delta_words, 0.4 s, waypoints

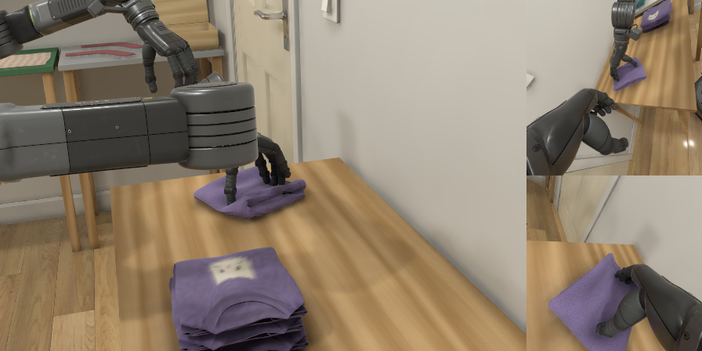R -45 469 1119, 1 100 0, 59 0 81, 96, tips 17 -7 123, 21 106 124, 4 106 125, -13 107 122, -28 104 102. L -214 327 1333, 0 100 -1, -81 0 59, 60, tips 15 -9 124, 21 -84 126, 4 -84 125, -12 -84 122, -27 -87 109. Base. Camera 489, -2 37 93, 100 5 0

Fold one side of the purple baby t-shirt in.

R left 12 near 12 ccw 11t499500500i500500500m500500500r500500500l500500500 L right 0 close 1t500500500i500500500m500500500r500500500l499500500 B500500500
